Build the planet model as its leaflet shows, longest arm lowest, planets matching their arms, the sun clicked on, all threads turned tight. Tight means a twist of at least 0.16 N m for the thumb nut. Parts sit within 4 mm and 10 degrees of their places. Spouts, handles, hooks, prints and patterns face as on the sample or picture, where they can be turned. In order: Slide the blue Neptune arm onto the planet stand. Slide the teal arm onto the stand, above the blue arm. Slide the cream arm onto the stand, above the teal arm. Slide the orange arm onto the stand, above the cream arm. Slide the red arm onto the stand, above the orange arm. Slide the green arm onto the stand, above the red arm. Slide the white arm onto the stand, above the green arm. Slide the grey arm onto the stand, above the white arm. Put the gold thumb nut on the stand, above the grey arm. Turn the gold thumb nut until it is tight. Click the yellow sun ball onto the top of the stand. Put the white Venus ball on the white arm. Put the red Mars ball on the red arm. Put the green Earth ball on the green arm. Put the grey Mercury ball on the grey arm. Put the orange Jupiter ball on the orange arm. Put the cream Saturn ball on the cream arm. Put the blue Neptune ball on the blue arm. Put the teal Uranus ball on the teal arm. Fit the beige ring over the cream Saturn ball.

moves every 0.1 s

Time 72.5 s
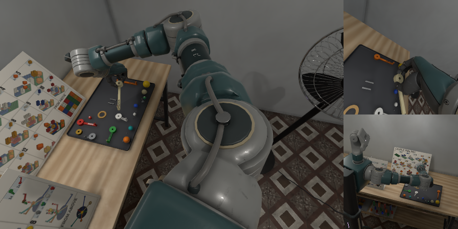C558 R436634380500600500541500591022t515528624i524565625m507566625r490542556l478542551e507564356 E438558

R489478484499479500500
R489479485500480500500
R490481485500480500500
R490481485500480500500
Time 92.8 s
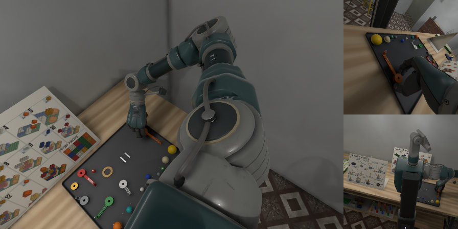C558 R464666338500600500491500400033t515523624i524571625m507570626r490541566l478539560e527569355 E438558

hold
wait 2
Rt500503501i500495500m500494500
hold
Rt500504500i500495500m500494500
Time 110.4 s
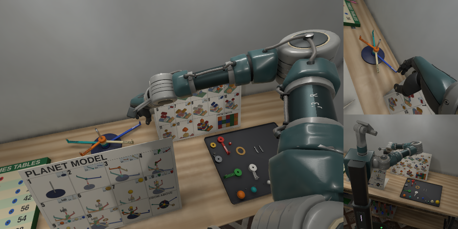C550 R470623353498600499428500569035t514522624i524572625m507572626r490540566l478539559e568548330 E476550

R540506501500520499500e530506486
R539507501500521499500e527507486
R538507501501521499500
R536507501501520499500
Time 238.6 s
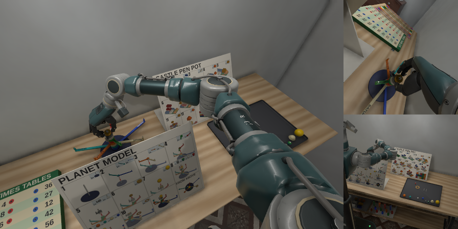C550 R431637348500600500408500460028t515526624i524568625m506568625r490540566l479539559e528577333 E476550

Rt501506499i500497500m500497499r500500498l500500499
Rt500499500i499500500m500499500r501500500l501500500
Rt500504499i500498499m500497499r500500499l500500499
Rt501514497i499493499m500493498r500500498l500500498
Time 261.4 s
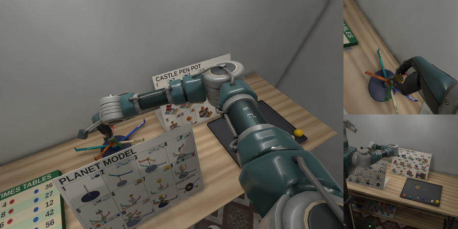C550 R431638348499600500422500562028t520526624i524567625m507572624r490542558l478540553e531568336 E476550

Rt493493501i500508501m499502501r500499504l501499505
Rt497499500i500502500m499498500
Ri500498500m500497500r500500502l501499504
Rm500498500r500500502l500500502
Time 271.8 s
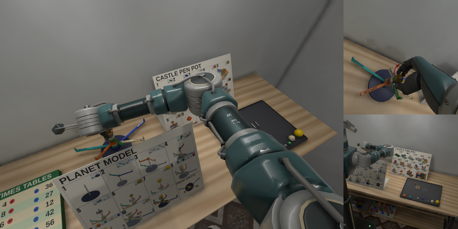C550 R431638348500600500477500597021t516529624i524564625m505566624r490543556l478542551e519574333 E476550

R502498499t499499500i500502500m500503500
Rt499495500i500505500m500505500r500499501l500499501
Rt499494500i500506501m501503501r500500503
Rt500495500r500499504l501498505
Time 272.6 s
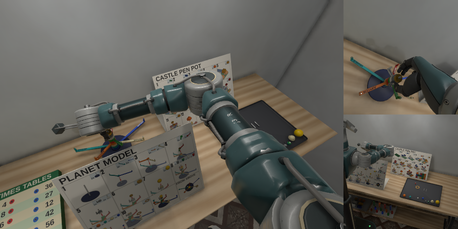C550 R431637348500600500477500597033t515523624i524570625m506571625r490541564l479539558e519573333 E476550

R499500499500489500500r500500502l500500502
R499500499500469500500e523492505
R501500499499454500500r500500501
R501499499499448501500e533484506
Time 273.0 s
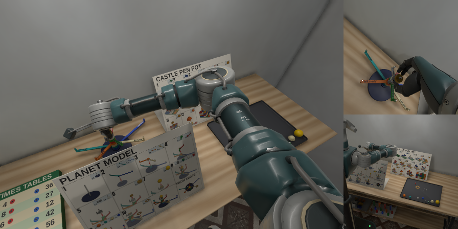C550 R431638348501600500438501578033t515523624i524571625m506571625r490541566l478539560e526571335 E476550

R500500498499457501500
R498499499500476501500
hold
R498500498
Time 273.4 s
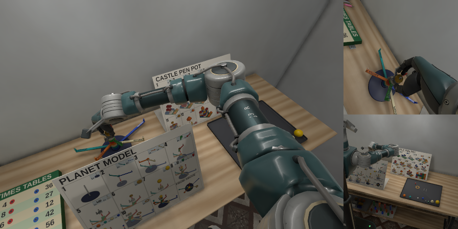C550 R431638348500600500417500556033t515523624i524571625m506571625r490540566l479539560e532568336 E476550

hold
hold
hold
Rt500504500i500497500m500497500
R500499499t501510499i499496500m500495499r500500499l500500499
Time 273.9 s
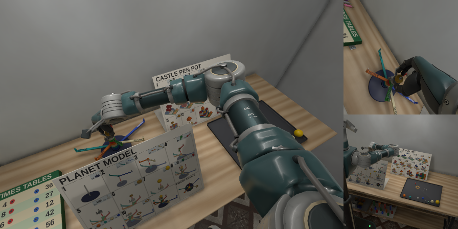C550 R431638348500600500417500556029t515525624i524569625m506569625r490540566l478539560e532568336 E476550

Rt500501500i500500501m500498500r500499500l501500500
Rt501504499i500498500m500497499r500499500
Rt502518495i499491498m499491497r500500498l500500498
Rt503531488i498484495m499485494r500500497l500500497
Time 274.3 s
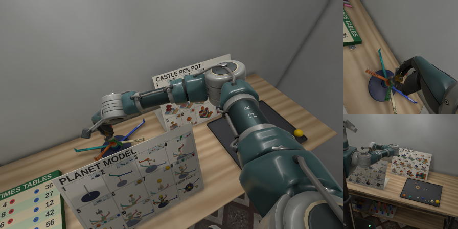C550 R431638348500600500418500557019t516530623i523564624m506565624r490540565l479539558e532568336 E476550

Rt502522492i499490497m500490496r500500497l501500497
R499499499t501514496i499495499m500493498r500500497l501501497
Rt500507498i500499500m500496499r500500497
Rt500505499i499500500m500497500r500500497l500500498
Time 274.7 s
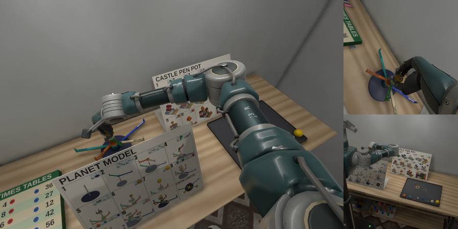C550 R431638348500600500417500557020t515530623i524564625m506565625r490540561l479540555e532568336 E476550

Rt500503500i500501500m500498500r500500497l500500498
Rt500504499m500497499r500501498
Rt501517495i499494498m500492497r499502500
Rt503530488i498486496m499485494r499502500l500501500
Rt504537482i498483494m499482491r499501499l500501499
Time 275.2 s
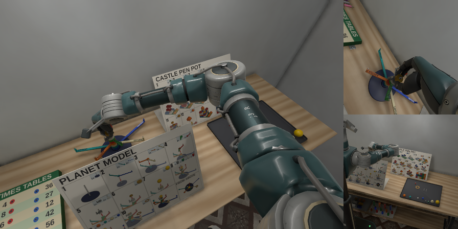C550 R431638348500600500418500557018t515531624i523563624m506564625r490541559l479540553e532568336 E476550

Rm499482491r500501498
Rt504539480i498482493m500480490r500501498l500501498
Rt504540479i497482493m500479490r500501498
hold
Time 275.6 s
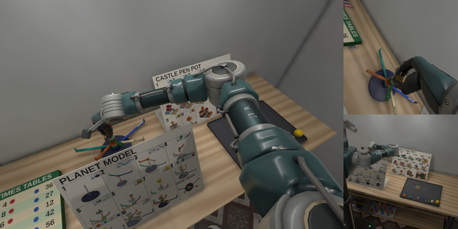C550 R431638348500600500418500557016t517532623i524561624m505564624r490542557l478542551e532568336 E476550

Rt502537481i497485494r500501499
Rt501534484i498486495m501481492
R500501500t500531486i498487496m501483493
R500504500t499530487i498488496
R500506499500509500500t498528488i498489496m500484493
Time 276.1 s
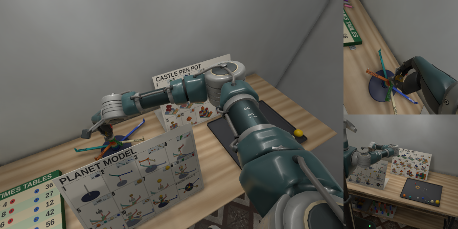C550 R430638348499600500418499557016t517532624i523561624m505563625r490543556l478542551e532568336 E476550

R501506500500525499500t498526490i499491497m501486495
R501506500500529499500t498524491i499492498m501487495e486512497
R501506500500519499500i499493498m500487495e491507498
Rt502523491i499496498m499488495e497501500
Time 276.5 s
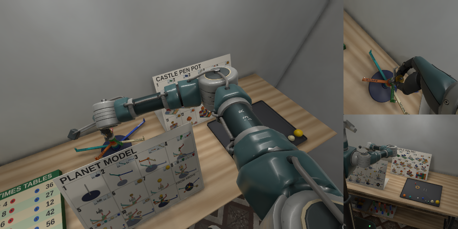C550 R430638348499600500437499578016t512530624i524559624m507565625r490543556l478542551e528571336 E476550

Rt503522493i499497499m499489496
Rt504521493
R503505501500502499500t506530487i498492497m499483493
R503505501500509499500t506532487
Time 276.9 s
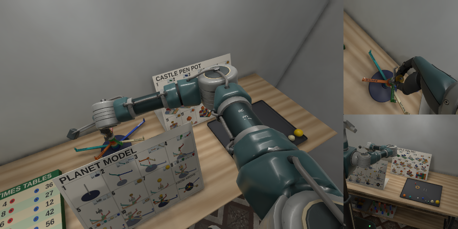C550 R430638348499600500438499579016t513531623i524559624m507565624r490543556l478542551e528570336 E476550

R503505501500516499500t506532486i498491497
R503505500500514499500t507534484i498490496m498481492
Rt508534485i498491497
Rt509532486i498492497m497482493
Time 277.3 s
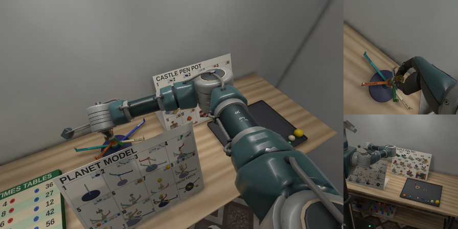C550 R430638348499600501450499586016t511531623i524559624m508566625r490543556l478542551e526572335 E476550

Rt510530487i498493497m497483493
Rt510529488i498494498m498484494
R504505501500496499500t505515495i499497499m500491497
R504505501499486499500t499500500i501500500m501500500
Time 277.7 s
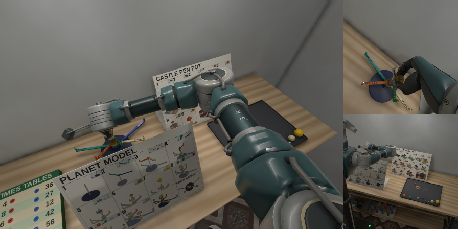C550 R430638348499600501446499584017t512531623i523559624m507566625r490543556l478542551e526572335 E476550

R503504501499484499500t498499500i500501500m501501500
R503501501499490499500t498499500i500501500m500501500
R502498500500497499500t498499500i499501500m500502500
R501497499t499499499i500502499m500503500
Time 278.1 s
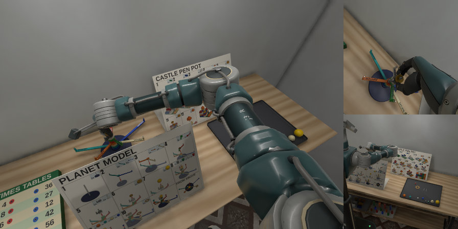C550 R431638348500600500435500576023t511528624i524563625m507568625r490543556l478542551e529571335 E476550

Rt501494500i500506500m500505500r500498503l501498502
Rt503494500i500508500m499503500r500497504l500499502
R500499498t503496501i499507501m499501501r500498506l501498506
Ri500503501l500500504
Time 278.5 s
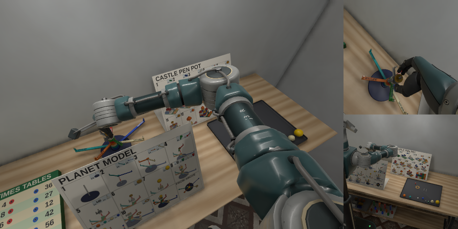C550 R431637348500600500436500576034t513522624i524571625m506571625r490540561l479540555e529570335 E476550

Rt502501500m500499500l500499502
Rt501501500i500499500r500500502l500500502
Rr500500502
R500500499500498500500t500502500i500497500m500497500r500500503l501499503
R500500499500490500500t501505500i500498500m500498500
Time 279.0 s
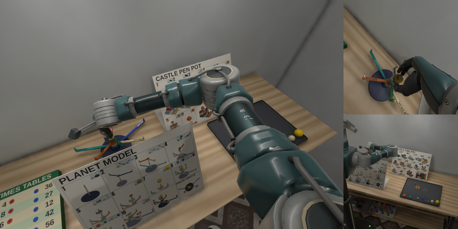C550 R431637348500600500434500575030t515524624i524569625m507569625r490540565l479539559e529570335 E476550

R500500500500482500500t502519495i499491498m499491497r500500499l500500499e509492502
R500500500500485500500t500501500i500499500m500499500r500500501l500501500
Rt501512496i499493498m500493498r500500499l500500499
Rt500513496r500500497l501500497
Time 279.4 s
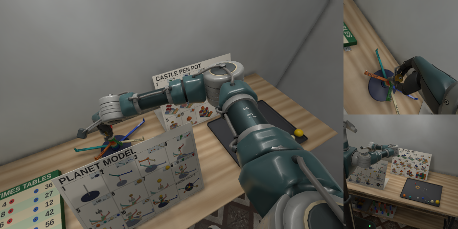C550 R431637348500600500423500563020t517530623i523564624m506565624r490540565l479539558e531568336 E476550

Ri499494499r500500497l501500497
Rt499511497r500500497
Rt499509498i500497500m500496499r500500497l501501498
Rt498505499i500499500m500498500l500500498
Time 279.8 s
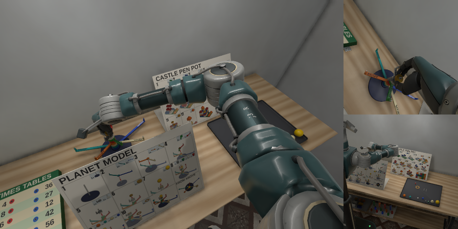C550 R431637348500600500423500564020t516530623i523564625m506565624r490540561l479540555e531568336 E476550

Rt499516495i499494498m499493497r500501497l500500498
Rt502530487i498487495m499486494l500501498
Rt504539480i498482493m499481491
Rr500501498
Rt503539480i497482493m499480491l500501499
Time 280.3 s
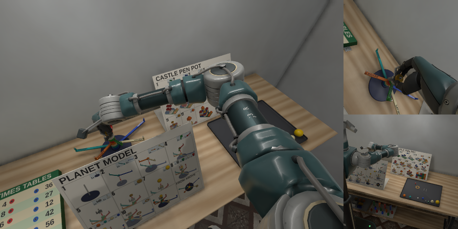C550 R431637348500600500423500564016t517532623i524562624m506564624r490541558l479541553e531568336 E476550

hold
Rr499501499l500501499
Ri498483494
Rt502537481i498484494m502481491
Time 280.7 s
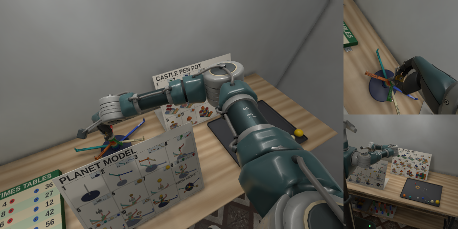C550 R431637348500600500423500563015t517532623i523561624m503564624r490542557l478542551e531568336 E476550

R501500501t501535483i498485495m502482492r500501499
R500505501t501533484i498487495
R501509501500502500500t500531486m501483493
R501509501500514500500t500529487i498489496m501485494
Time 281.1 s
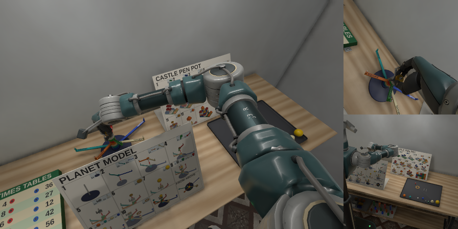C550 R430638348499600500423499564015t517532623i524560624m505564624r490543556l478542551e531569336 E476550

R502509502500526499500t499528488i498490496m501486494
R502509501500523499500i498491497m500486495
Rm499486495
Rt504531487
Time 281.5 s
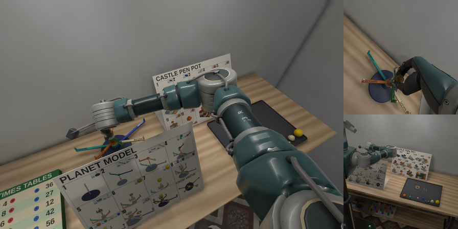C550 R430638349498600501441498581016t512531623i524559624m507564624r490543556l478542551e528572336 E476550

Rt505531487m499485495
hold
R504509502499505498500
R505509502499511498500
R505509502500513498500t506531487e493504498
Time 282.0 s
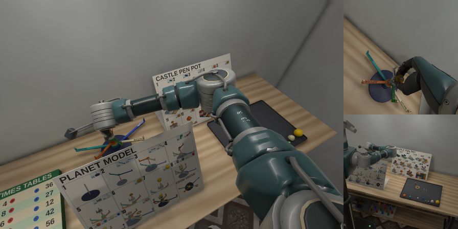C550 R430638349499600500445499584016t512531623i524559624m507565624r490543556l478542551e526573336 E476550

R505509502500509499500t506530487i497490496e496502499
hold
hold
hold
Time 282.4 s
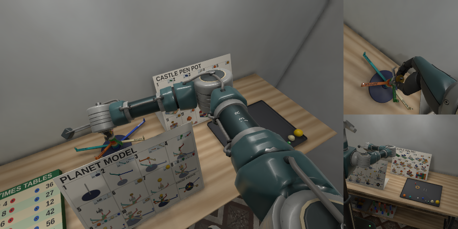C550 R430638349498600501451498587016t511531623i523559624m507565624r490543556l478542551e525573336 E476550

R504507502499494498500t506523492i499493497m499488496
R503505501499487498500t502508498i500498499m499496499
R503503501499486499500t500499500i500501500m500501500
R503501501499490499500i499501500
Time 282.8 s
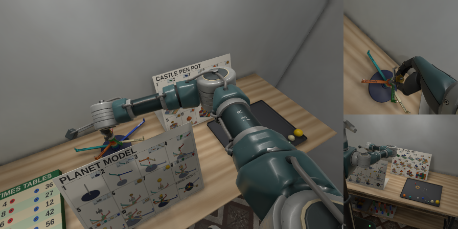C550 R430638348499600500439499579018t512529623i524560624m507565624r490543556l478542551e527571335 E476550

R503499500t498499499i499502500m501502500
R502497500t499499499i499501500m500503500
Rt500495499i500504500m500505500r500499501l500499501
R500498498t502495501i500506501m499504501r500500503l500500503
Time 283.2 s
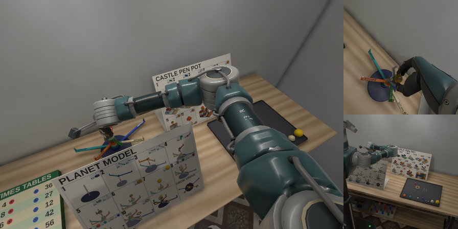C550 R431637348500600500436500577026t511526623i524564624m507569624r490543556l478542551e529571335 E476550

Rt503496501i500507501m499501501r500499504l500499504
Rt503499501r500497504l501497504
Ri500502501r500498505l501497504
Rr500499505l501499503
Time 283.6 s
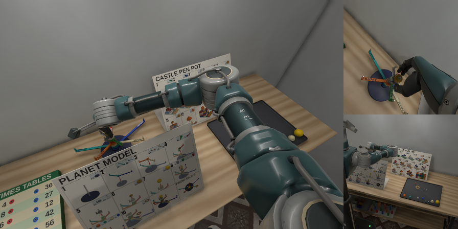C550 R431637348500600500436500577033t514522624i524571625m506570625r490540562l479539556e529570335 E476550

Ri500499500m500501500l500500503
R500495499t501496500i500504499m500506500r500500502
R500486499r500500501
R501474499i500504500m500504500r500500501
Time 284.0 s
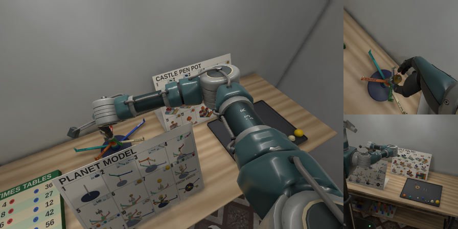C550 R431635348500600500436500577039t515520624i524574625m506575625r490540565l478539559e529570335 E476550

R502463500500501500500e506478504
R509460503500503500500
R519463508500506500500
R532473513500510500500
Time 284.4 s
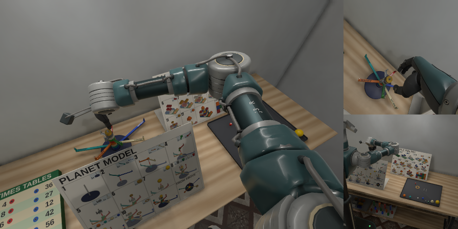C550 R435621350500600500439500579042t515519624i524575625m506576625r490540566l478539559e534561337 E476550

R543480518500514500500
R550489520500516499500e539493497
R553494520500517499500e539494495
R554498519500517499500e539495493
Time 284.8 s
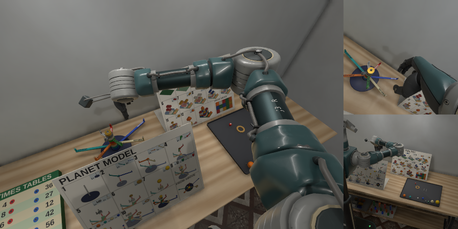C550 R453616358500600500457500590042t515519624i524575625m506576625r490540566l478539559e548559336 E476550

R554502518500517500500e539498491
R555503517500517500500
R556505515500517499500
R556506514500517499500
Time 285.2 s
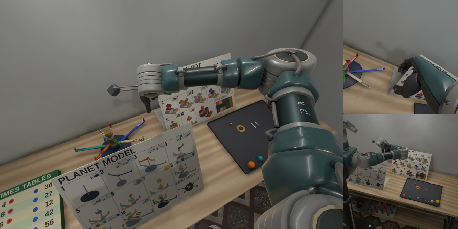C550 R476616365499600500479500598042t515519624i524575625m506576625r490540566l478539559e564557331 E476550

R555507513500516499500e535499484
R555508512500516499500
R556508511501516500500
R556509509501517500500
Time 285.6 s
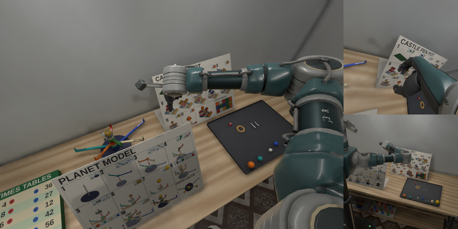C550 R498620371500600500502500600042t515519624i524575625m506576625r490540566l478539559e578558324 E476550

R556509508500517500500
R556509507500516499500
R557510507500516499500e527496478
R557510506500516499500
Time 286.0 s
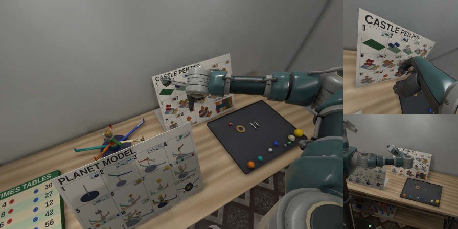C550 R521624374500600500524500597042t515519624i524575625m506576625r490540566l478539559e590558315 E476550

R556510505500516500500
R556511503500515500500
R557510502500515500500
R557511501500516499500
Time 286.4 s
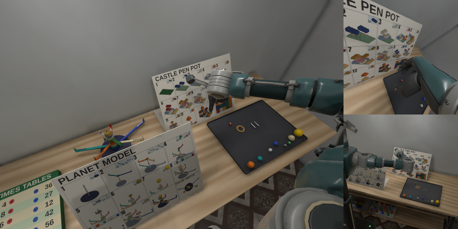C550 R543628377499600500544501590042t515519624i524575625m506576625r490540566l478539559e598558306 E476550

R557511501500516499500
R556512500500515499500
R557511499501515500500
R557511497501515500500
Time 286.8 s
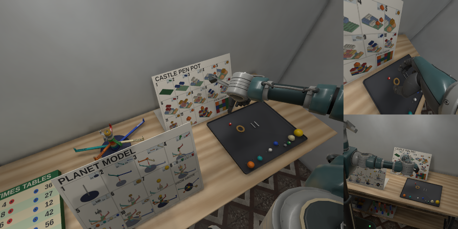C550 R566633377500600500562500578042t515519624i524575625m506576625r490540566l478539559e604557298 E476550

R557511497500515500500
R556512496500514499500
R556512496500514499500
R556512494500515499500
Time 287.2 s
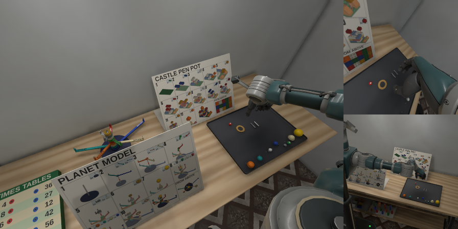C550 R589638376500600500577500564042t515519624i524575625m506576625r490540566l478539559e608556292 E476550

R557512494500515500500
R556512493501514500500
R556512492501514499500
R556512491500514499500
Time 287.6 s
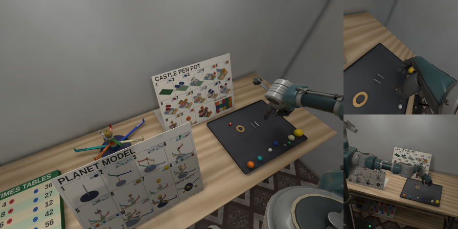C550 R612644374499600500588500547042t515519624i524575625m506576625r490540566l478539559e609555290 E476550

R556513491500514499500
R556513491500514500500
R555513490500513500500
R553513490500512499500
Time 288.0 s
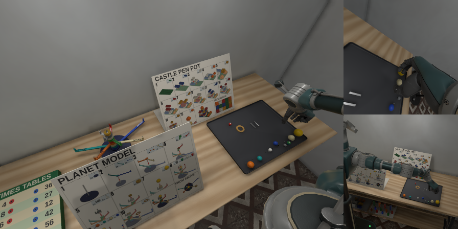C550 R635650371499600500595501530042t515519624i524575625m506576625r490540566l478539559e608557291 E476550

R548513490500511499500
R538512491501510499500e490509517
R525511493501507499500
R512506497
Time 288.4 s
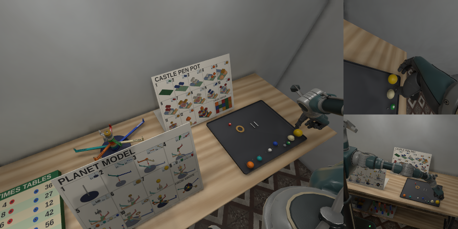C550 R651656368500600501599500517042t515519624i524575625m506576625r490540566l478539559e605560296 E476550

hold
R500500498
hold
hold
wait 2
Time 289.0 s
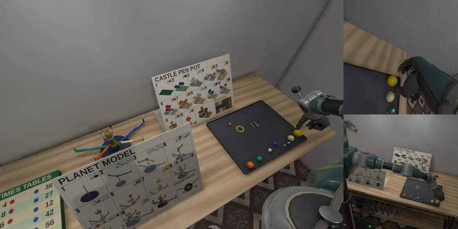C550 R652657368500600500599500516042t515519624i524575625m506576625r490540566l478539559e604561297 E476550

hold
hold
hold
R498498498
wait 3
R498505498
R498512498
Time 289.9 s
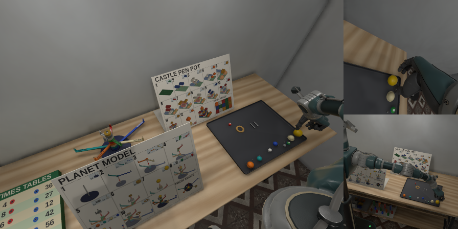C550 R652658368500600500599500516042t515519624i524575625m506576625r490540566l478539559e604561297 E476550

R498519499
R498520499
R498517498
R499511498
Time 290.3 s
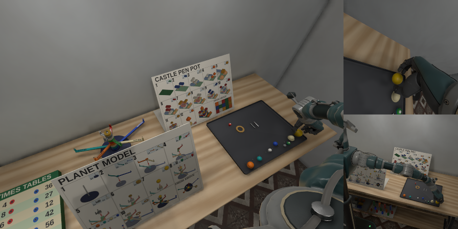C550 R651666368500600500599500516042t515519624i524575625m506576625r490540566l478539559e601566301 E476550

R499505498
hold
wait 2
Rt500504500i500495500m500495500
hold
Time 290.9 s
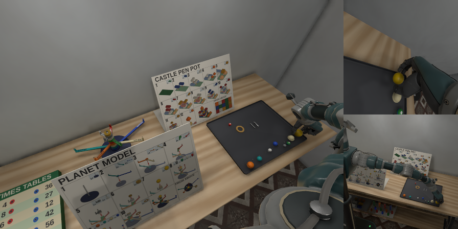C550 R651667368500600500599500516040t515519624i524574625m506575625r490540566l478539559e600567302 E476550

Ri500495500m500495500
Rt500503500i500495500m500495500
Ri500495500m500495500
Rt500503500i500495500m500495500
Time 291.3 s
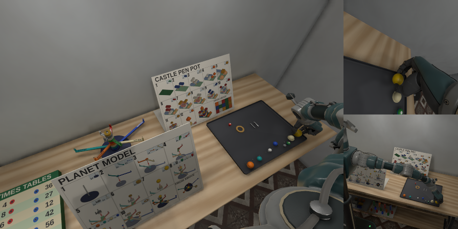C550 R651667368500600500599500516031t515523624i524568626m506568625r490540566l478539559e600567302 E476550

Rt500502500i500499500m500499500
Rt500508499i500498499m500498499r500500498l501500499
Rt501514497i499495498m500496498r500500497l501500497
Rt501514497i499494498m500494498
